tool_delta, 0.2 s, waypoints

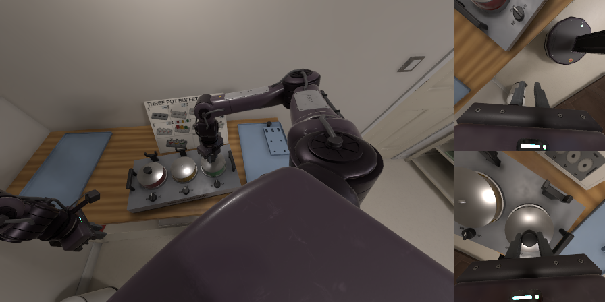R -67 609 384, 0 100 1, 69 -1 72, 32. L -408 546 63, 0 100 0, 75 0 -66, 20. Base. Head -45 55. Camera 762, 0 82 57, 100 0 0

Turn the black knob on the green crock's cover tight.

R499501507501499519490 L501499500 B500500500
